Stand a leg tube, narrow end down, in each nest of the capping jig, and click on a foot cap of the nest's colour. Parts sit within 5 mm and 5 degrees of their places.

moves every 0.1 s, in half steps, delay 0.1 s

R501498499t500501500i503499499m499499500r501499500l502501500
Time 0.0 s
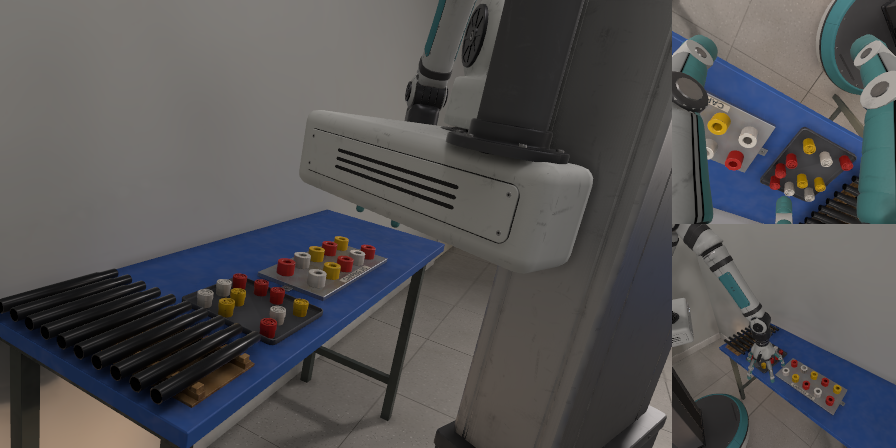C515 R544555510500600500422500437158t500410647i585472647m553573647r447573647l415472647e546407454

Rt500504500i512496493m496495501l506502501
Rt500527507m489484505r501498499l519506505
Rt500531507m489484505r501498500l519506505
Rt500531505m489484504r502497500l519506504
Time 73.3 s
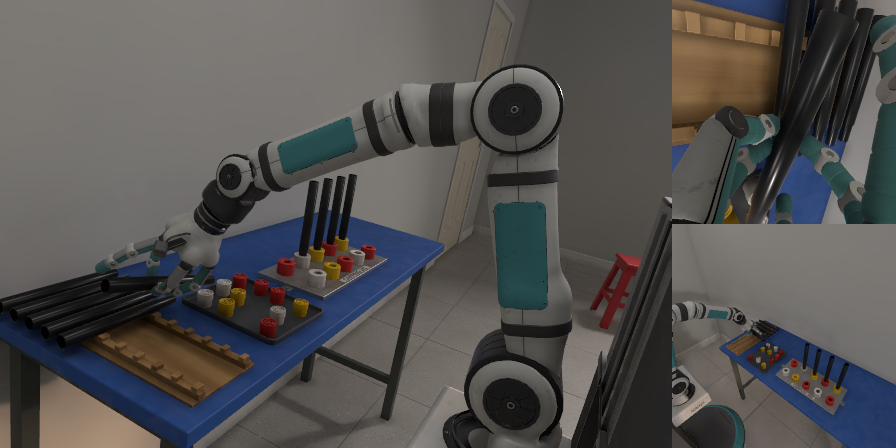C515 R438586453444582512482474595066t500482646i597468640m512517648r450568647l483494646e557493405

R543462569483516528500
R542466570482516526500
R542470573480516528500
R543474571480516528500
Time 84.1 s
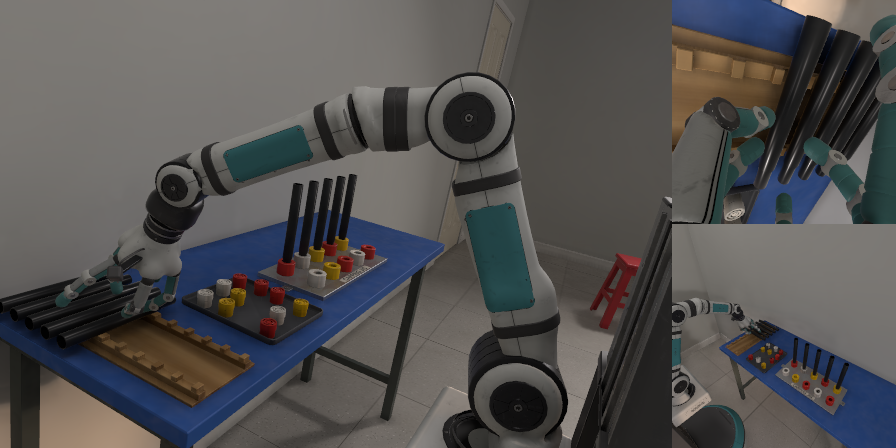C515 R425597442463591520463466587075t500474647i597468640m516521647r450568647l475492647e537499406

R486540509
R490532508
R493522505
R497508503
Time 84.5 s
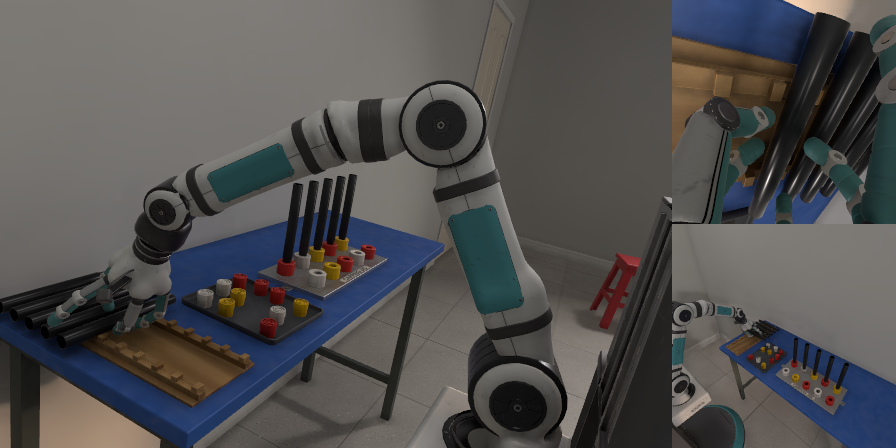C515 R422605444463591520464466587075t500474647i597468640m516521647r450568647l475492647e533502407

hold
R501498501
hold
Rt500508500m495493500l508503500
hold
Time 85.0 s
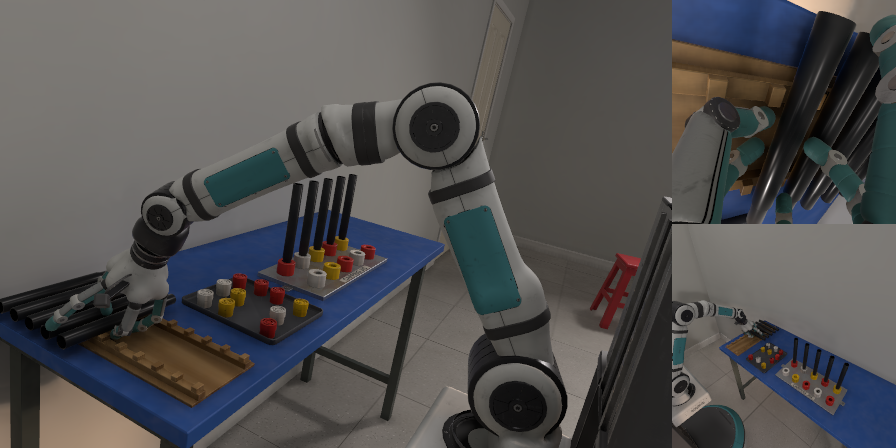C515 R421607444463591520464466587074t500475647i597468640m515521647r450568647l476492647e531502408

hold
Rt500503499m497497499
Rt500504498m495495498l503501499
Rt500505498m493492497l504501499
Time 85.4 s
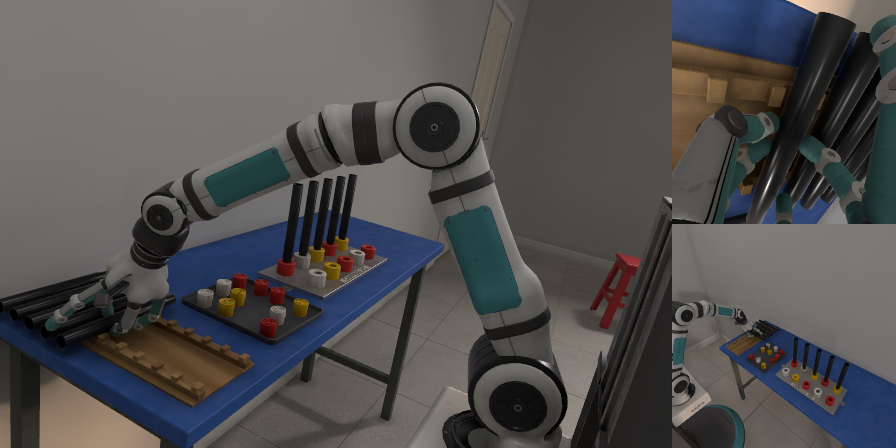C515 R421607444463591520464466587067t500481647i597468640m513518648r450568647l481494647e531502408

Rt500505497m492490495l505502498
Rt500505497m491488493l506502497
Rt500505497m491486491
Rl506503497
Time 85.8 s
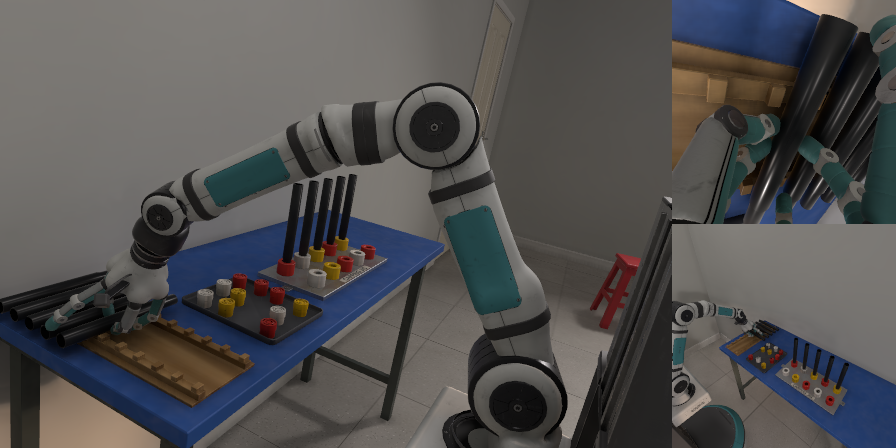C515 R421607444463591520464465586066t500482646i597468640m512517648r450568647l483494647e531502408

hold
hold
R509474508
R518448516499502504500
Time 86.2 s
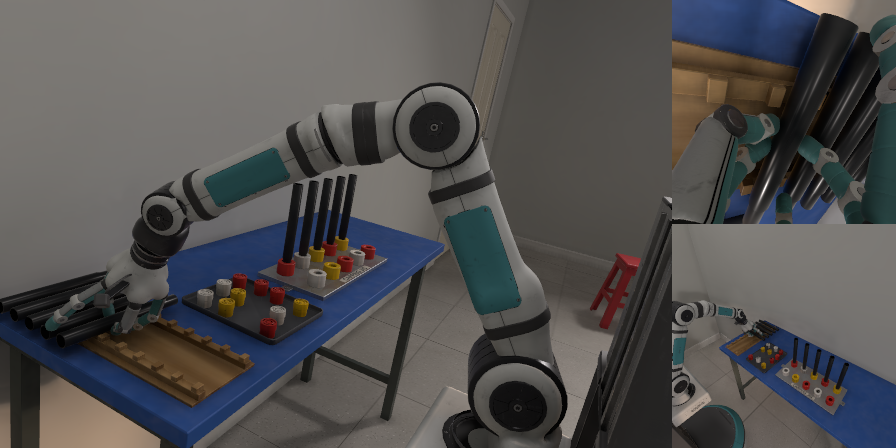C515 R421605445463591520464466587066t500482646i597468640m511516648r450568647l483493647e533502408

R534436534495508512500
R552436550491514519500
R561442563490514523500
R566452567490514523500
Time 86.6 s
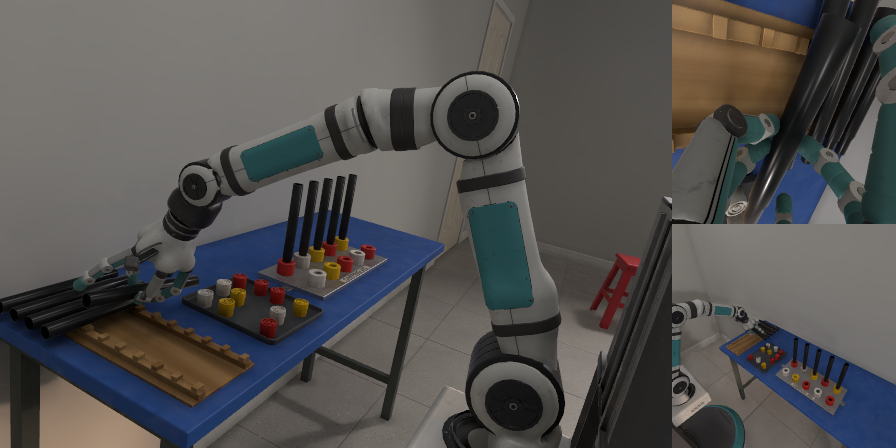C515 R431591455453586519475467591066t500482646i597468640m511516648r450568647l483493647e547496407

R567460569490516520500
R567464569490516520500
R569468570491516522500
R570472571491516522500
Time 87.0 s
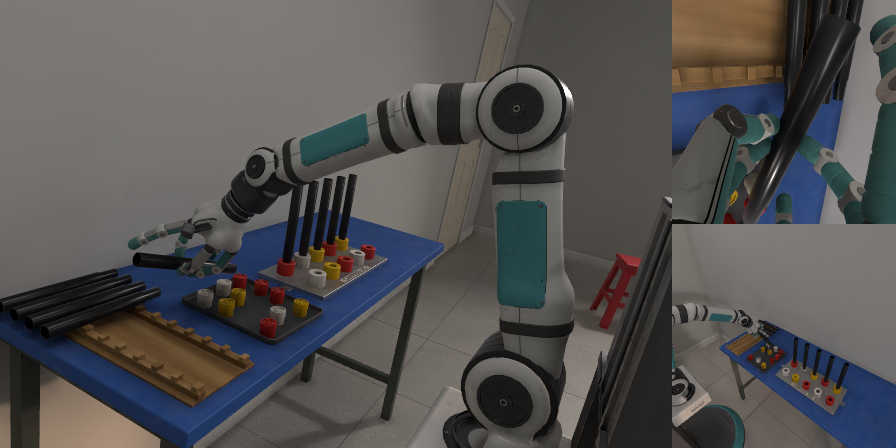C515 R445583470441579519492471595066t500482646i597468640m511516648r450568647l483493647e559493406

R570474571490516523500
R569476573490516523500
R569478573491516522500
R569480573491514522500
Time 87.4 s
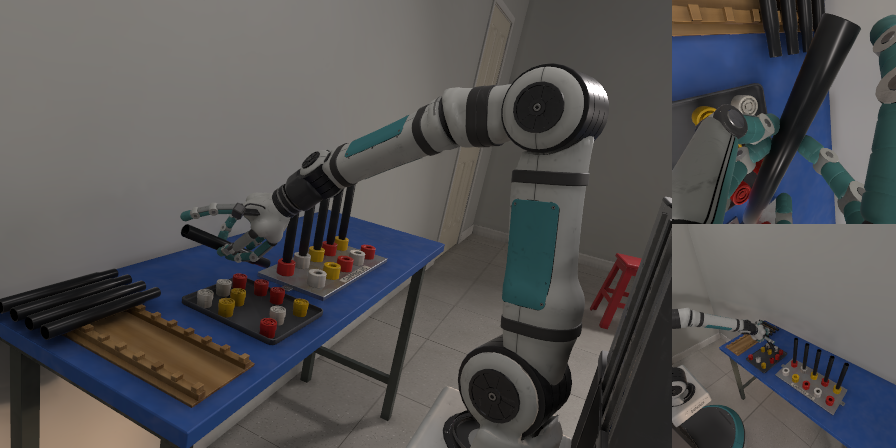C515 R460578486431569521508479597066t500482646i597468640m511516648r450568647l483493647e566492404

R569482573491514522500
R569482573491516522500
R569484573488516522500
R568486574488516522500
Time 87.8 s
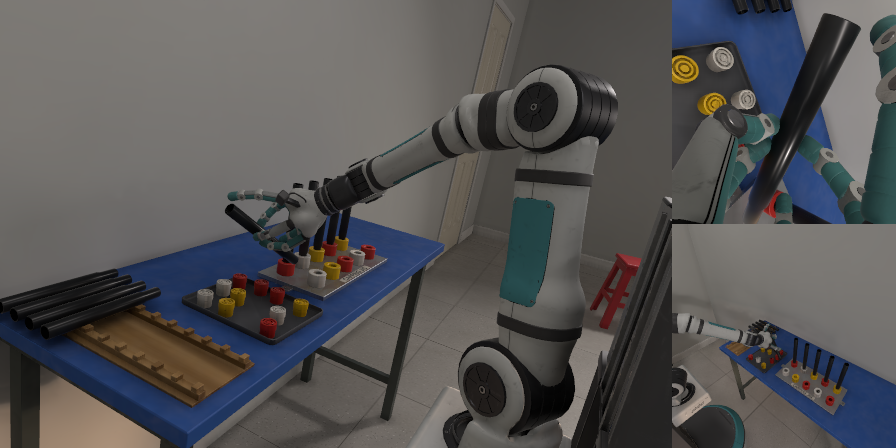C515 R476574503422558524522489597066t500482646i597468640m511516648r450568647l483493647e567492407

R566486576491516522500
R568486574491516522500
R568488574491516522500
R568488574491516522500
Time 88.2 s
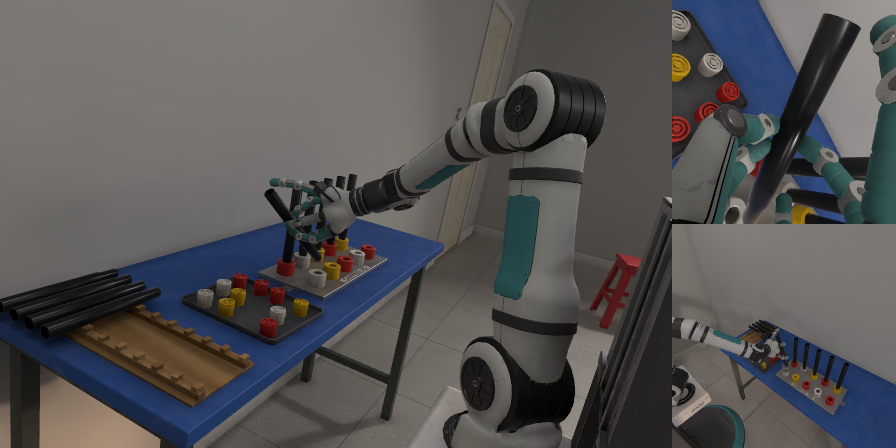C515 R490571520417546530534501594066t500482646i597468640m511516648r450568647l483493647e568493415

R566488576490516523500
R565490574490516523500
R565492574491516522500
R563492576491516522500
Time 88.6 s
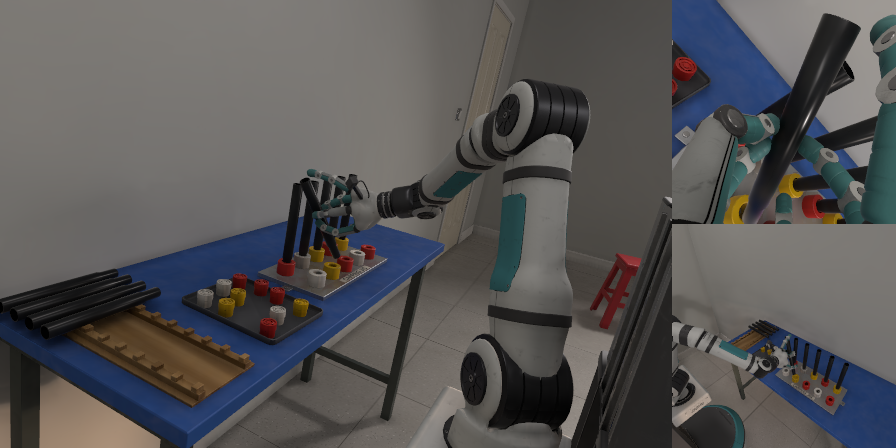C515 R505568537414534537544515589066t500482646i597468640m511516648r450568647l483493647e569496426

R562492577491516522500
R562492577491516522500
R562494577490516523500
R562496577490516523500
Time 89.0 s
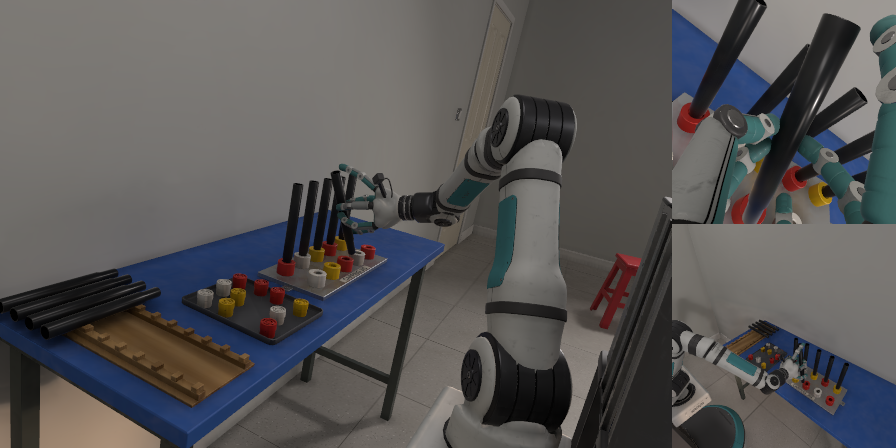C515 R519567555413523545550530581066t500482646i597468640m511516648r450568647l483493647e573502438

R561496579491516522500
R558496579491518522500
R557498581491518522500
R552500582493516523500
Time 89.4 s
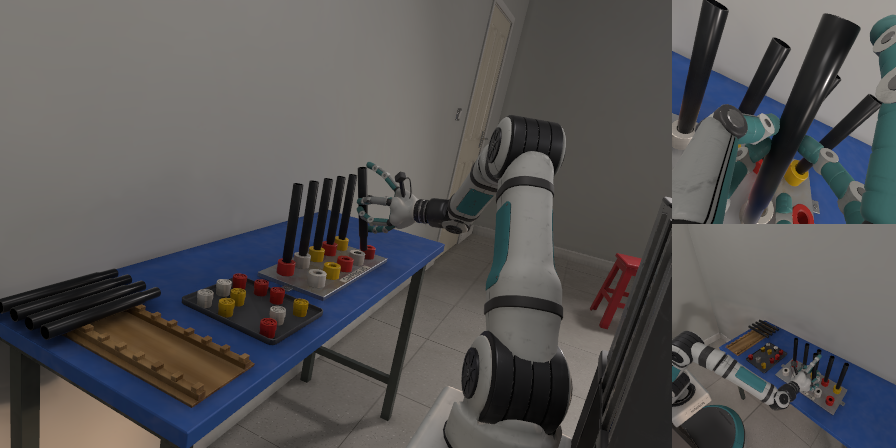C515 R532566574417512554553544572066t500482646i597468640m511516648r450568647l483493647e577510450

R548502584491516525500
R541506583491516522500
R528508571494512516500
R514506553498508509500
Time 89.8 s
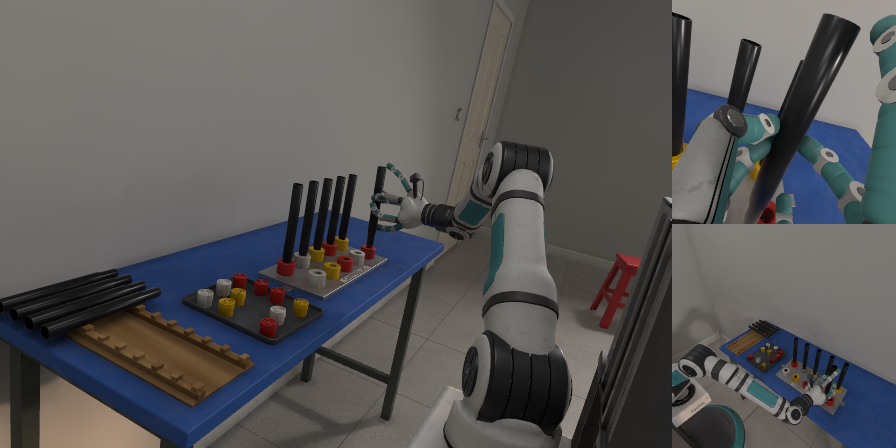C515 R541568592421503561552557564066t500482646i597468640m511516648r450568647l483493647e580521462

R504502528
R500498506500502500500
R500498497
hold
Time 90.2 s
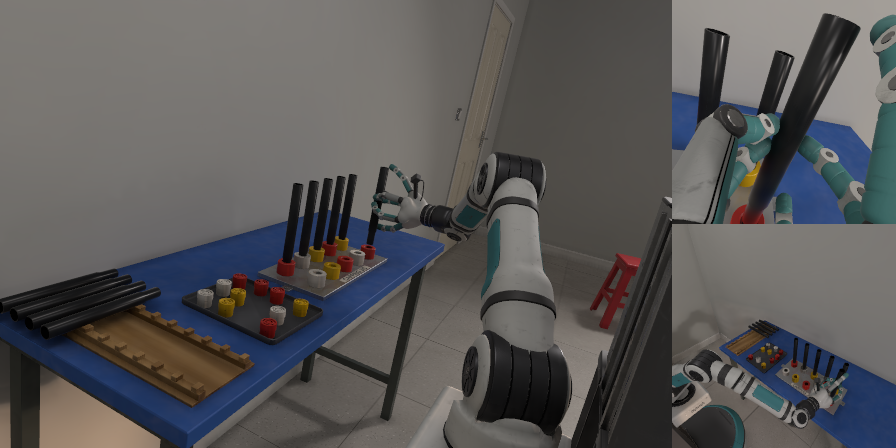C515 R542568596422502563552558563066t500482646i597468640m511516648r450568647l483493647e580524464

hold
hold
R498496496
hold
hold
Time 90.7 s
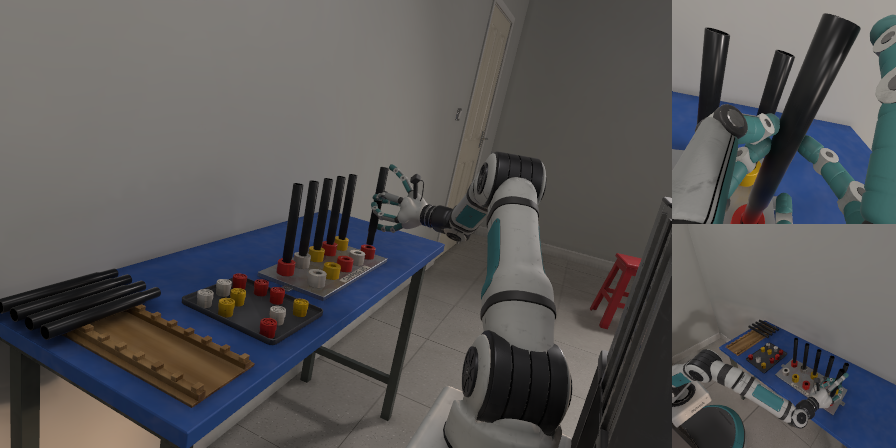C515 R542568596422502563552558562066t500482646i597468640m511516648r450568647l483493647e580523464

hold
R497504497503500500500
R496512499506498500500
R496516499
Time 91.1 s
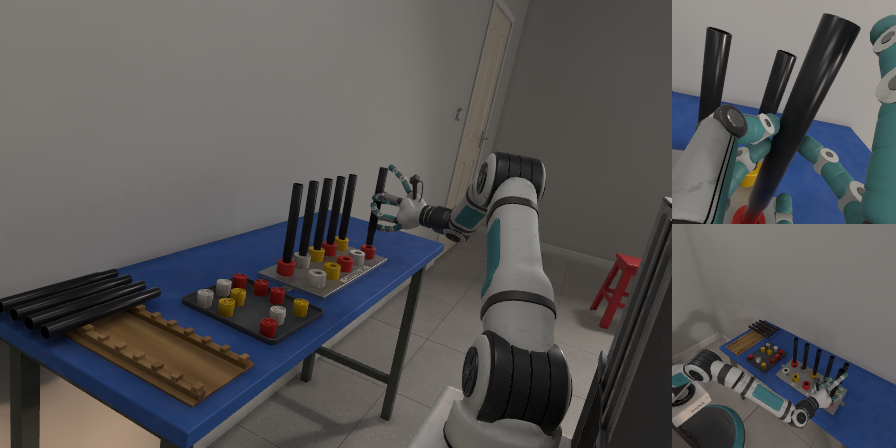C515 R541570596422501563552557564066t500482646i597468640m511516648r450568647l483493647e580524465

R500514497
R500514497
R501516499
R500522497
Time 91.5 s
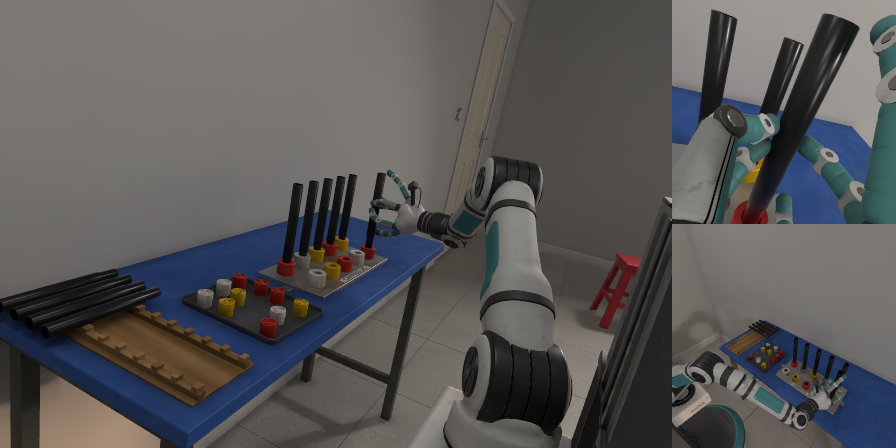C515 R541573596422501562552556564066t500482646i597468640m511516648r450568647l483493647e580526466

R500526497
R500526497
R500522497
R501514499
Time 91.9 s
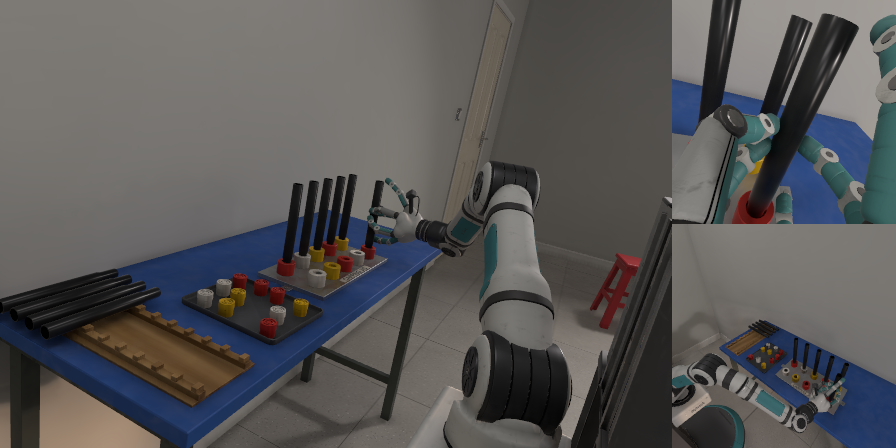C515 R541579596422501562552556564066t500481646i597468640m513515648r450568647l483492647e581528468

hold
hold
hold
Rt500490500m504506500l492498500
Rt500487499m505507500
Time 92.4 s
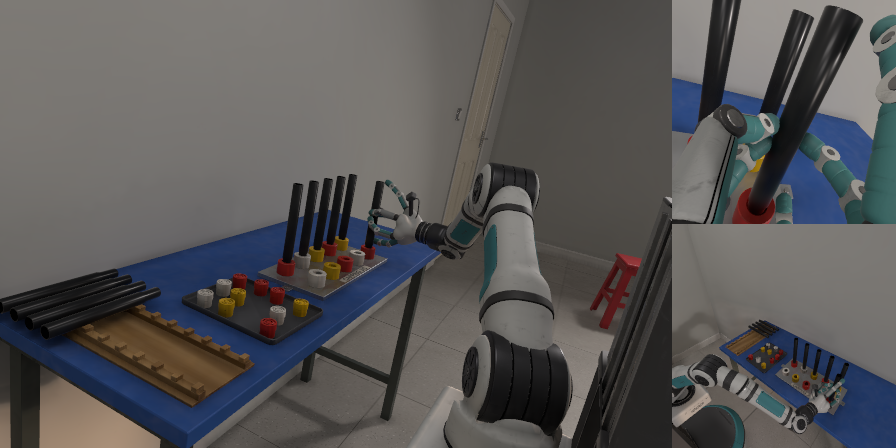C515 R541580596422501562552556564067t500480646i597468640m514515647r450568647l484491646e581529469

R500502497t500488497m504507499l492498499
Rt500495500m502505500l492498500
Rt500502501m499502500l496501501
Rt500504502m498500500l498502501
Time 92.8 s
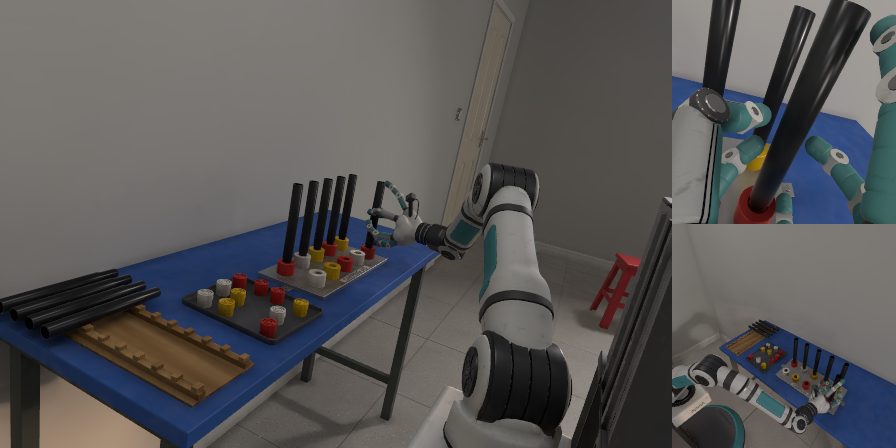C515 R541580596422501562552556564079t500469645i597468640m518521647r450568647l475489646e581529469

Rt500504501
hold
Rm499500500
Rl500501500
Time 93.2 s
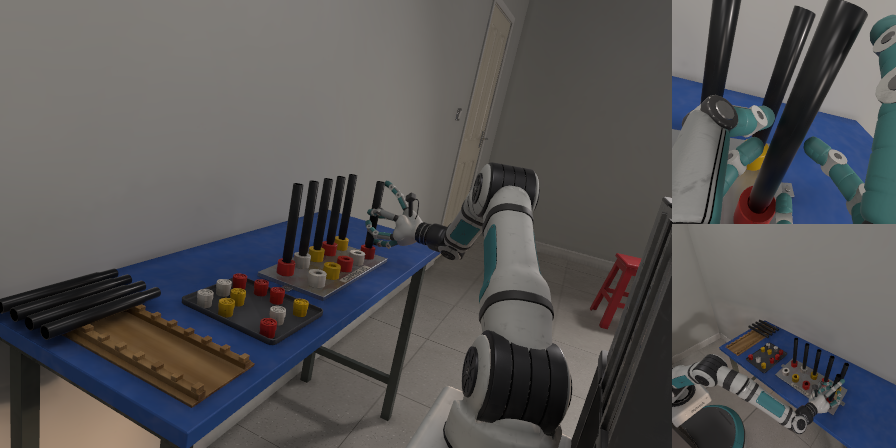C515 R541580596422501562552556564076t500473646i597468640m516521647r450568647l475491646e581529469

hold
hold
hold
hold
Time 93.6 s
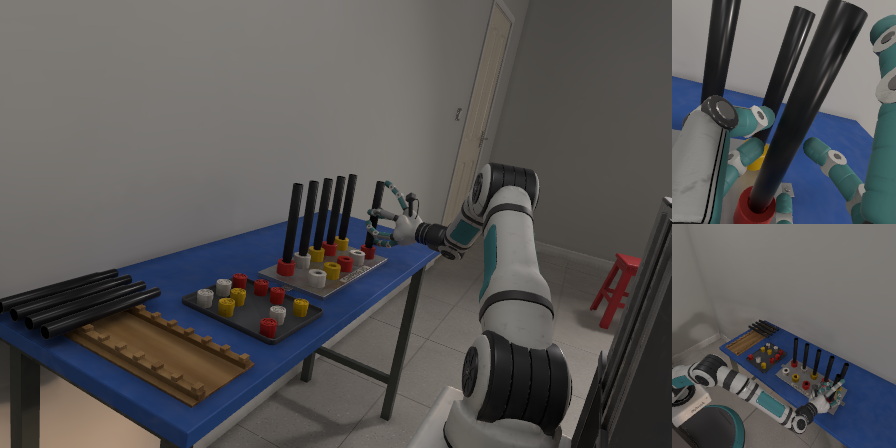C515 R541580596422501562552556564075t500473646i597468640m516521647r450568647l474492646e581529469

hold
R509494478
R513492455
R500490428504494493500
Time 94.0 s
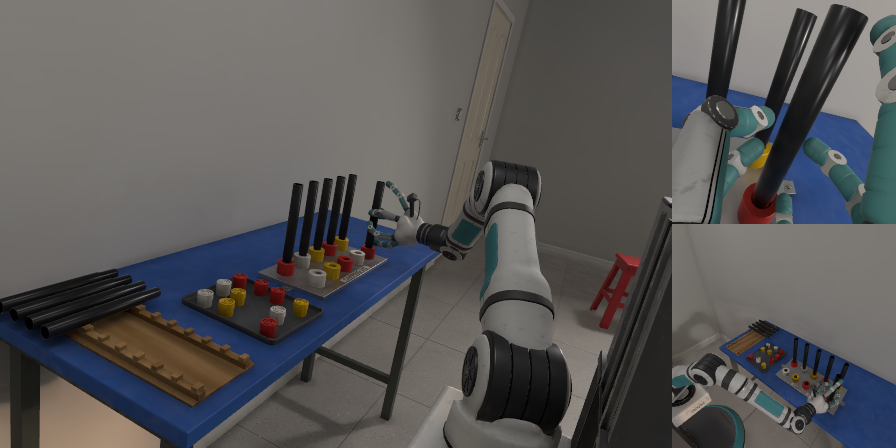C515 R543580591422501563552556564075t500473646i597468640m516521647r450568647l474492646e581525466

R480492409508488483500
R461496406510484477500
R448498408510482477500
R441500410509482475500
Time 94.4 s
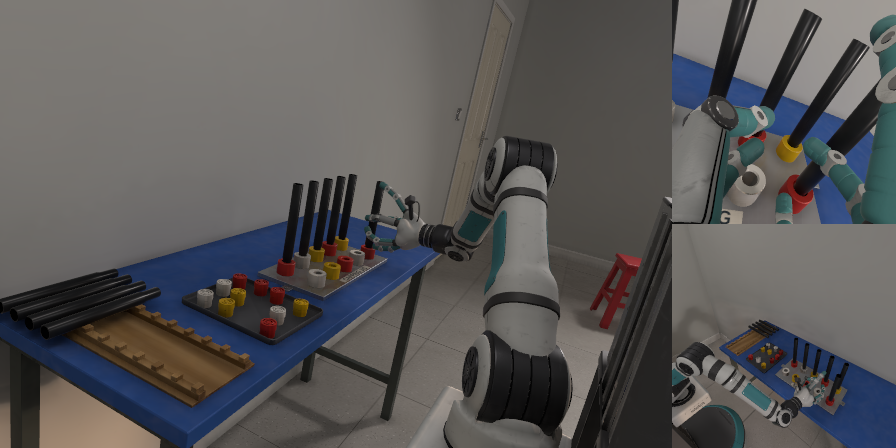C515 R535579571417509555553544573075t500473646i597468640m516521647r450568647l474492646e579514455

R440500411510482474500
R436502413511482475500
R436502416510482477500
R435502417509482475500
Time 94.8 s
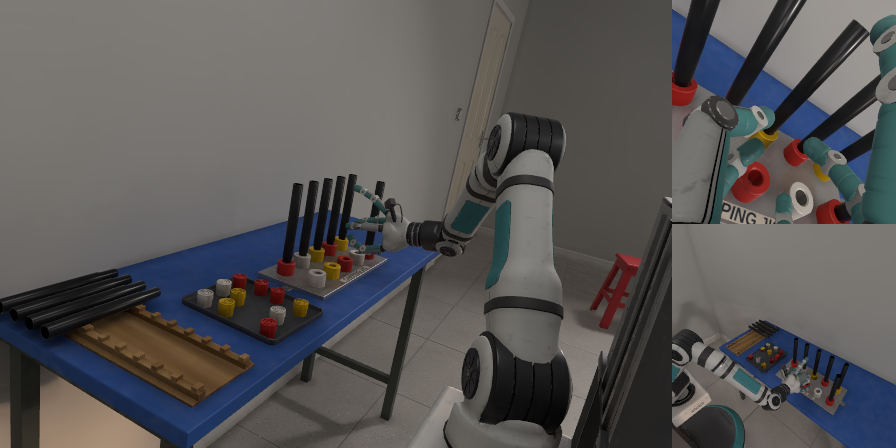C515 R521580552414521545550528582075t500473646i597468640m516521647r450568647l474492646e574505443

R432502417510482474500
R431502419511482475500
R431502421510482477500
R431504421509484475500
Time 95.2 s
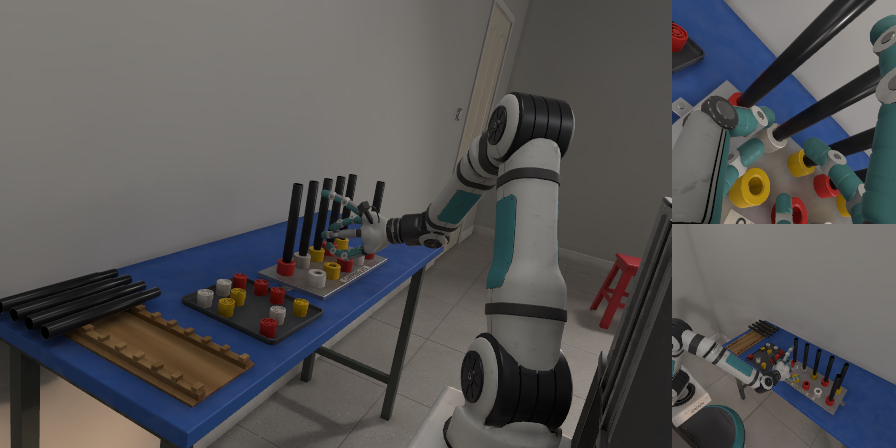C515 R508582536413533538544514589075t500473646i597468640m516521647r450568647l474492646e570500434

R431504421509484475500
R431504421510482477500
R429504423510482477500
R428504424510484477500
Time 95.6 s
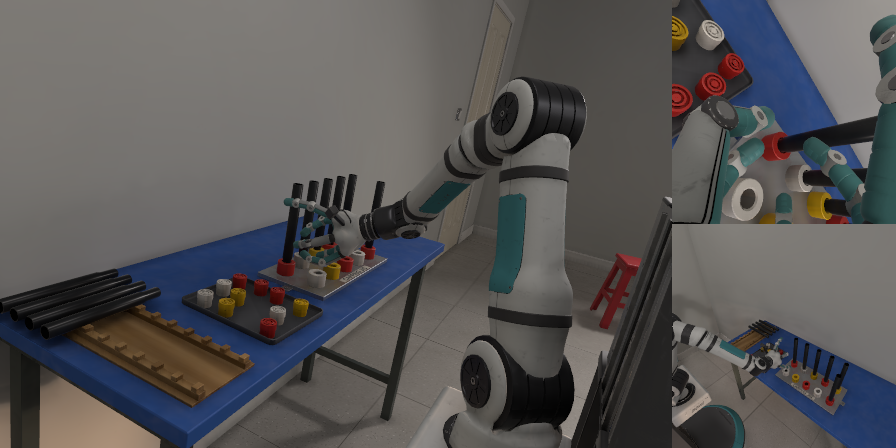C515 R490583517417548529532498595075t500473646i597468640m516521647r450568647l474492646e566495419

R428504424510484477500
R428504424509482475500
R428504427509482475500
R428504427510484477500
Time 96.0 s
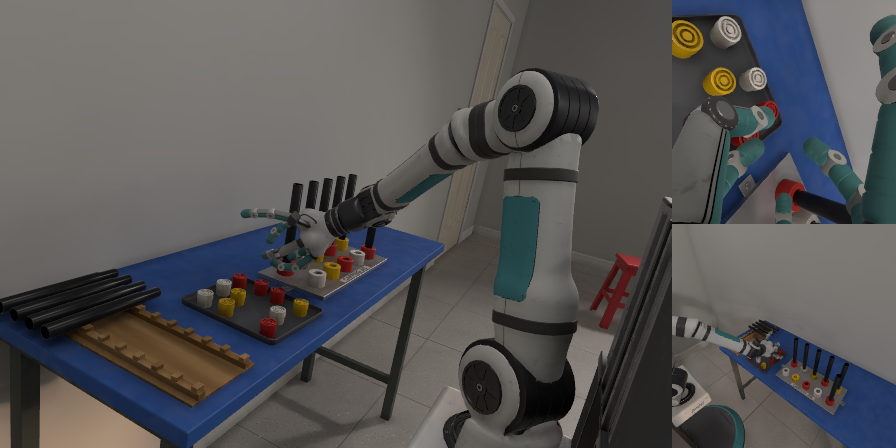C515 R474585500424561523518486597075t500473646i597468640m516521647r450568647l474492646e564493411

R427506426510484477500
R427506426510484477500
R425504427510484477500
R425504427510482477500
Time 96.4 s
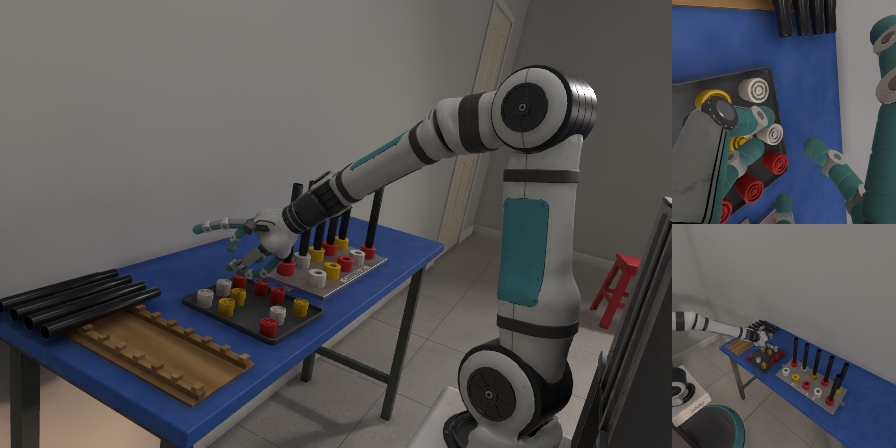C515 R457587483434572520503475597075t500473646i597468640m516521647r450568647l474492646e562493408

R425508427509482475500
R427508429509484475500
R427508429510484477500
R424508429510484477500
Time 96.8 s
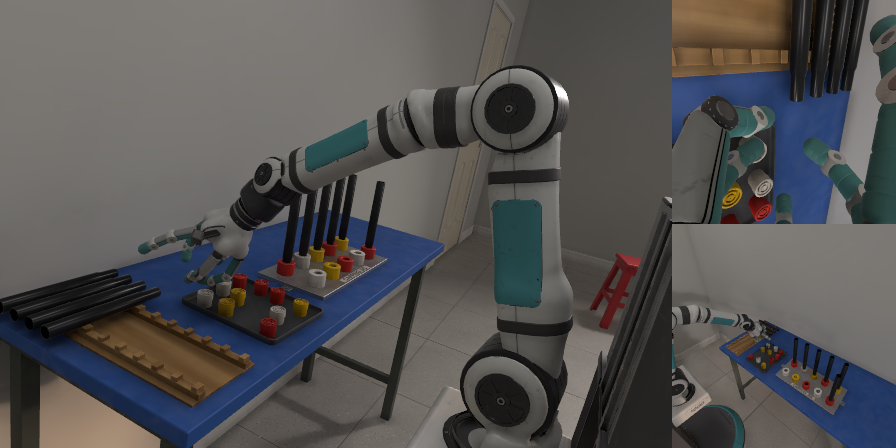C515 R440589467446582518485469594075t500473646i597468640m516521647r450568647l474492646e553494408

R424510429510484477500
R426510430510484477500
R427512434509484478500
R439512448506488484500
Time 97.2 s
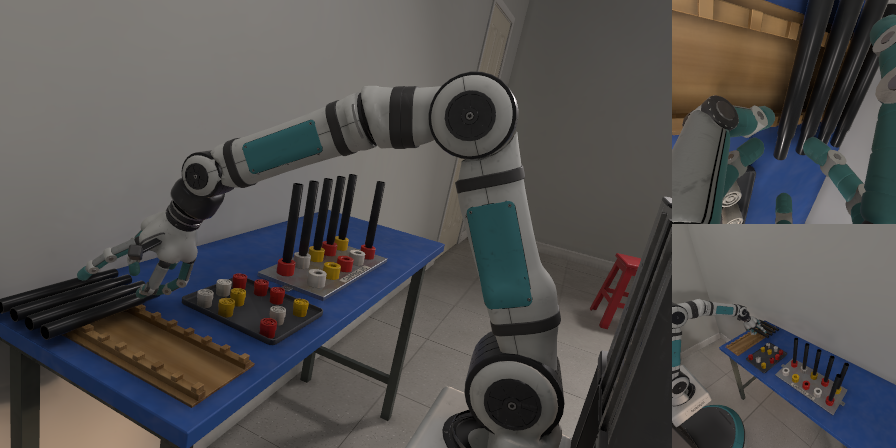C515 R423592451459589519468466589075t500473646i597468640m516521647r450568647l474492646e538499408

R456512463504492490500
R478506483
R496500496
hold
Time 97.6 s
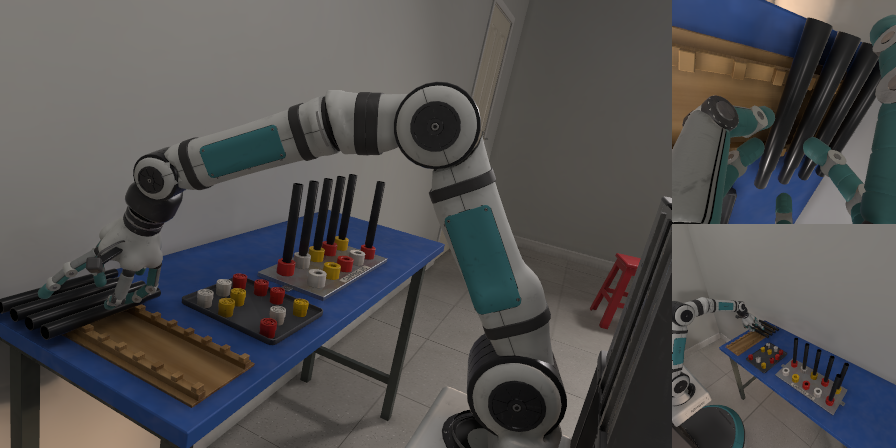C515 R417594446463591520463467587075t500473646i597468640m516521647r450568647l474492646e532502408

hold
hold
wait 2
R504498504
hold
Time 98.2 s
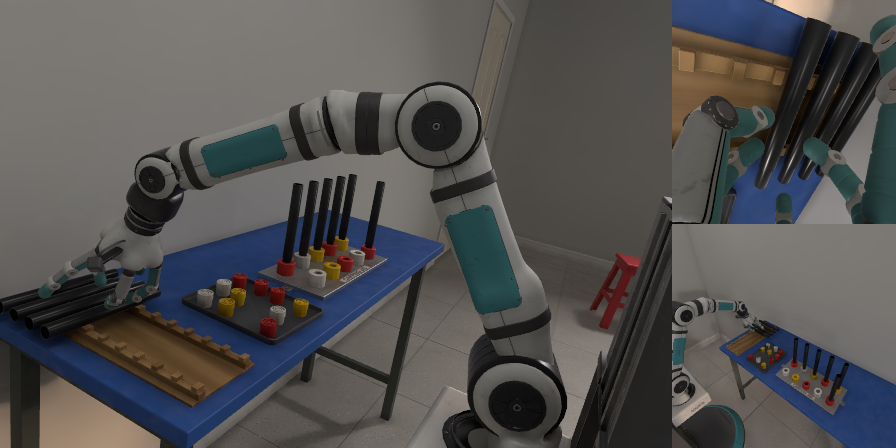C515 R417594447463591519463467587075t500473646i597468640m516521647r450568647l474492646e532502408

hold
hold
R493518502
R485536505503500500500
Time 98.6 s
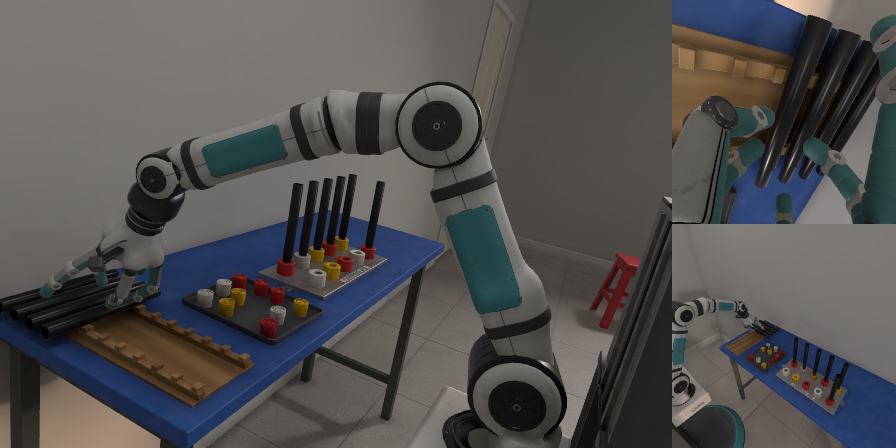C515 R416596447463591519463466587075t500473646i597468640m516521647r450568647l474492646e531503409

R482544508
R483540509
R488532508
R493520505
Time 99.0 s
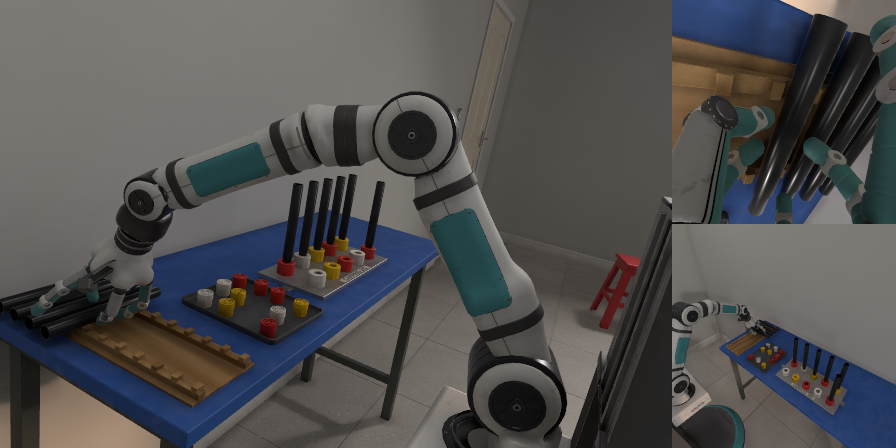C515 R412605449463591520463466586075t500473646i597468640m516521647r450568647l474492646e525507410

R499508501
hold
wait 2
R501498501t500508500m495494500l508502500
hold
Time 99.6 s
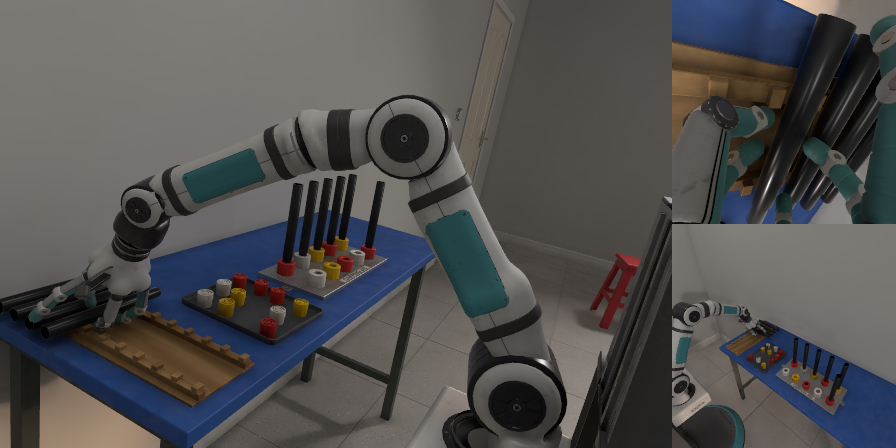C515 R412607449463591521463465586075t500473646i597468640m515521647r450568647l475492646e524507411

Rt500507500l507502500
Rm498497499
Rt500504500m497494499l503501500
Rt500506499m495492497l504502499
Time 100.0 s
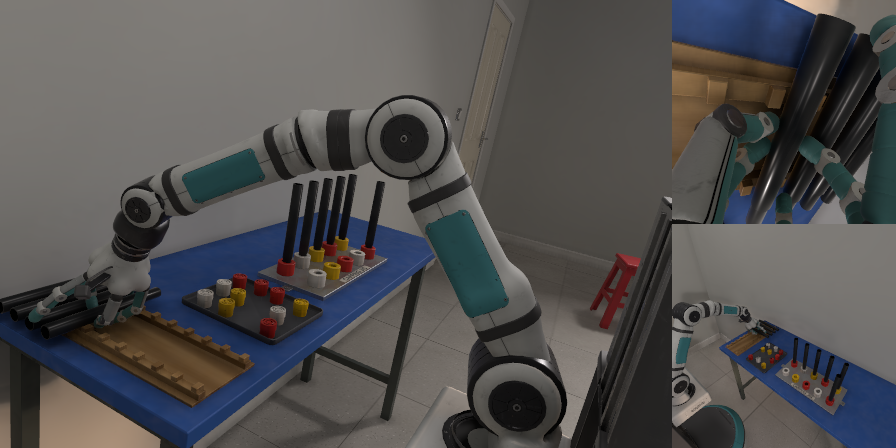C515 R412607449463591521463466586068t500480647i597468640m512518648r450568647l481494647e524507411

Rt500507498m494489496l506503498
Rt500507497m492488493
Rt500506496m491486492l506503497
Rt500505495
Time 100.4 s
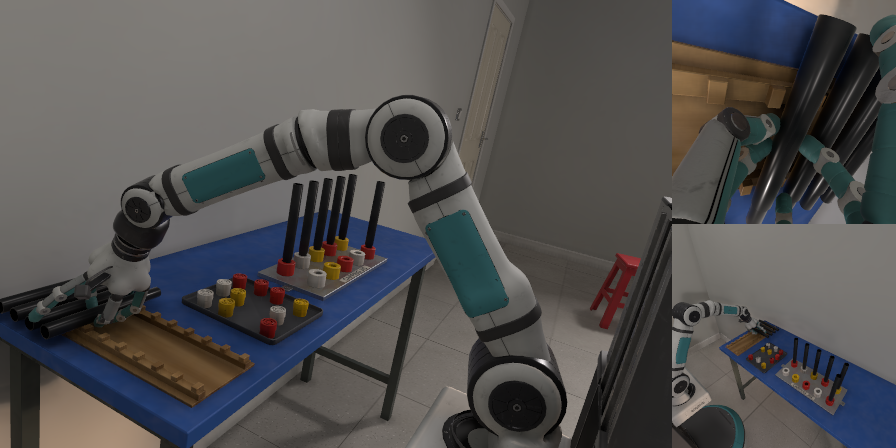C515 R412607449463591521463465586066t500482647i597468640m512517649r450568647l483494647e524507411

hold
hold
R509474505499500501500
R519448515497502506500
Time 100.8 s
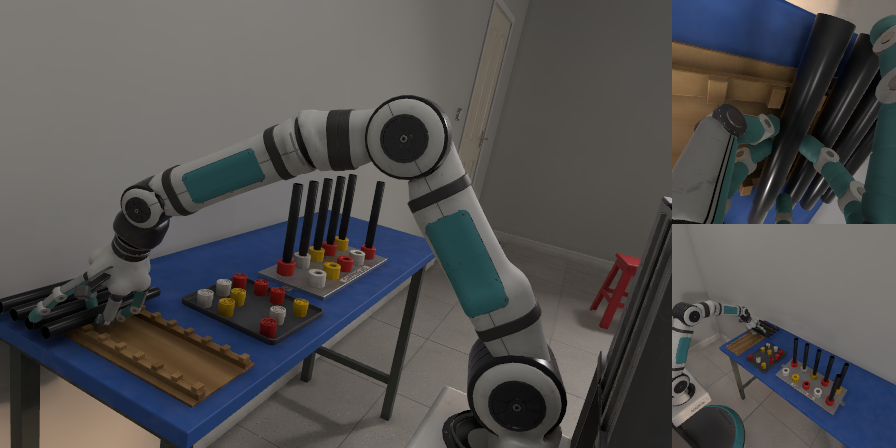C515 R412606449463591520463466586066t500482645i597468640m513517648r450568647l483494647e525506410

R537434531494508513500
R553436545488512519500
R564442555487514521500
R568450559488514522500
